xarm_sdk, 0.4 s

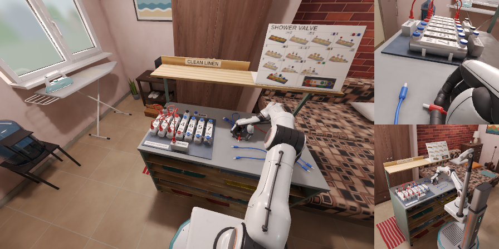R 656 -44 857, -42 10 -90, 20 98 2, 0, tips 25 50 153, 26 80 156, 9 63 90, -14 59 81, -31 59 73. Base. Head 14 43. Camera 22 175 1541, 71 17 -69, 23 -97 0
arm.set_servo_cartesian([655.7, -43.5, 857.1, 178.9, -25.8, 169.0])
arm.set_gripper_position(0)
arm.move_thumb(25.1, 50.4, 153.3)
arm.move_index(25.9, 79.6, 156.2)
arm.move_middle(9.3, 62.7, 90.2)
arm.move_ring(-13.8, 58.7, 80.7)
arm.move_little(-30.9, 58.8, 72.9)
base.move(0.0, 0.0, 0.0)
head.move(13.5, 43.4)

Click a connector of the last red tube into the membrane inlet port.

arm.set_servo_cartesian([656.0, -44.1, 857.0, 179.2, -25.2, 168.9])
arm.move_thumb(25.1, 63.4, 148.3)
arm.move_index(27.9, 67.6, 149.2)
arm.move_middle(9.3, 64.4, 89.7)
arm.move_ring(-14.3, 61.5, 79.4)
arm.move_little(-30.4, 58.7, 72.4)
